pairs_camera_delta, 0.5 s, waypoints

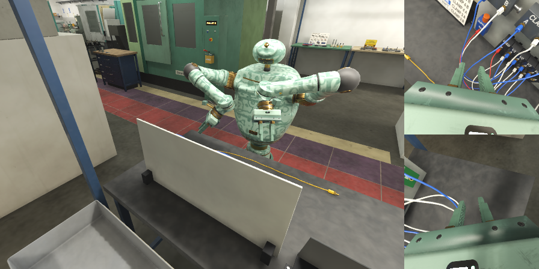R -8 -27 1109, -63 64 44, 8 -51 86, 30. L 268 17 823, -3 99 -16, -100 -3 6, 31. Base. Camera 701, -1 -86 -52

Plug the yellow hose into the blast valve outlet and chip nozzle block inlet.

R: position x=+20 y=+36 z=+46 rotation rx=+0.5 ry=+5.1 rz=+3.2 | L: position x=+181 y=+78 z=+11 rotation rx=+0.5 ry=-24.3 rz=-15.4 | base forward=+0 left=+0 turn_left=+0.0
